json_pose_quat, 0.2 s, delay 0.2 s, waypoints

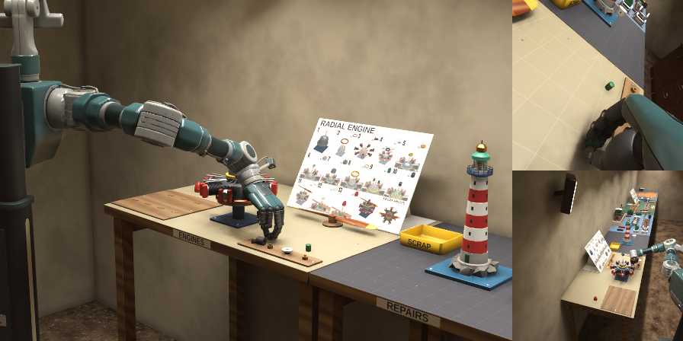R 107 -682 818, -1 1 -100, -51 -86 0, 6, tips 16 35 124, 24 57 126, 6 56 125, -10 41 62, -21 40 56. Base. Camera -1795 -1160 1433, 94 26 -22, 26 -96 0
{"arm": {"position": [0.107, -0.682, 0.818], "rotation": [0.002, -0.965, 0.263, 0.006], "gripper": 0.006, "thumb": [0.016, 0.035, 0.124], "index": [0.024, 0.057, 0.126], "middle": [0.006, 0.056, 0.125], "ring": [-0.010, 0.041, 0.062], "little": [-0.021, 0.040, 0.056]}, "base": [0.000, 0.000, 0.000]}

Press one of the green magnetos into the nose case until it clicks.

{"arm": {"position": [0.111, -0.679, 0.878], "rotation": [0.002, -0.966, 0.259, 0.006], "gripper": 0.000, "thumb": [0.016, 0.042, 0.122], "index": [0.023, 0.052, 0.124], "middle": [0.006, 0.052, 0.124], "ring": [-0.010, 0.041, 0.059], "little": [-0.021, 0.040, 0.054]}, "base": [0.000, -0.001, 0.000]}
